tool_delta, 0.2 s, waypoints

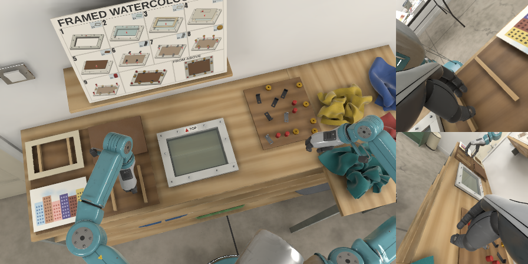R 406 1239 406, -1 100 0, -99 -1 11, 7, tips 15 31 125, 15 62 125, 6 44 74. L -243 1271 314, -7 96 27, -25 -28 93, 32, tips 15 -23 124, 21 -71 125, 4 -70 126. Base. Camera 2159, 0 93 36, 100 0 0

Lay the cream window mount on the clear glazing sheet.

R500500500500500500500t500500500i499500500m500500500 L564506501498500501501t500500500i500500500m500500500 B500500500
